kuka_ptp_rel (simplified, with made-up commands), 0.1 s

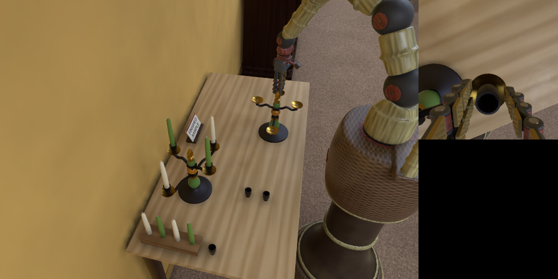R joints 42 35 31 82 0 32 -25, 485 -407 180, 0 0 -100, -29 -96 0, 43. Torso joints 419. Base. Camera 301 999 1177, 28 -66 -70, -94 -35 -5

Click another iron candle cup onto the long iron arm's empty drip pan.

PTP_REL {A1 -0.08, A2 -0.55, A3 -0.15, A4 0.26, A5 0.00, A6 0.43, A7 0.08}
